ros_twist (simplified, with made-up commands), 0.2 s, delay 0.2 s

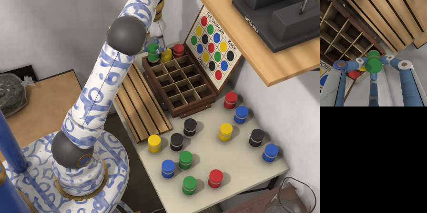R 540 202 974, 1 0 -100, 4 100 0, 34, tips 0 -24 145, 22 13 145, -22 13 146. Base. Camera -131 -556 2054, 39 42 -82, 74 -67 1

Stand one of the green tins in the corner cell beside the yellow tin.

twist: {linear: {x: 0.005, y: -0.001, z: -0.109}, angular: {x: 0.02, y: -0.01, z: 0.00}}
gripper: {position: 0.019}
thumb: {thumb_x: 0.000, thumb_y: 0.000, thumb_z: 0.000}
index: {index_x: 0.000, index_y: 0.000, index_z: 0.000}
middle: {middle_x: 0.000, middle_y: 0.000, middle_z: 0.000}
cmd_vel: {linear: {x: 0.000, y: 0.000}, angular: {z: 0.00}}
